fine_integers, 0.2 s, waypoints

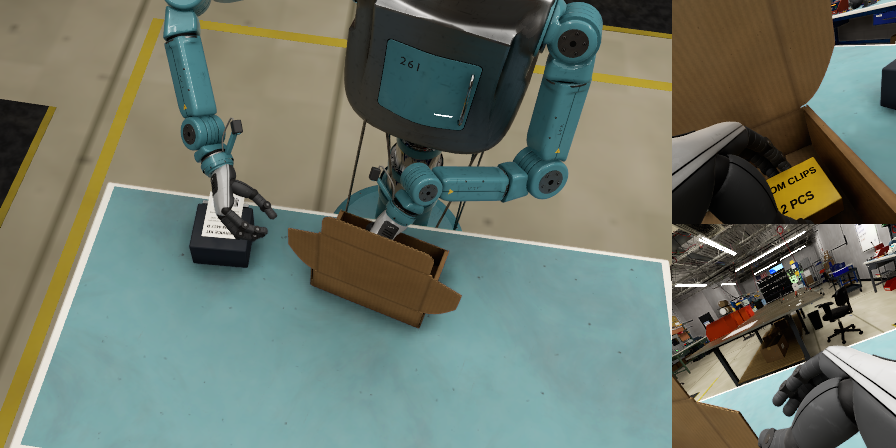R 516 -199 190, 4 92 -38, 100 -4 0, 26, tips 15 26 124, 21 67 125, 4 67 125. L 434 -28 40, 2 -39 -92, -100 -3 0, 50, tips 15 -13 124, 21 -77 125, 4 -78 125. Base. Camera 1164 132 1365, -51 -15 -85, -36 93 5
51563,-19895,18965,-15262,-14663,-10210,2576,1513,2625,12447,2097,6691,12484,373,6711,12492,43430,-2803,4010,20359,-19718,4216,5018,1507,-1254,12417,2121,-7732,12501,390,-7812,12481,0,0,0

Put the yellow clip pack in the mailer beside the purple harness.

51553,-19908,18970,-15261,-14664,-10214,2582,1534,2662,12456,2099,6696,12452,414,6682,12526,43432,-2803,2910,20366,-19722,4232,3533,1595,-2281,12326,2103,-7060,12426,395,-7454,12407,-7,-8,0
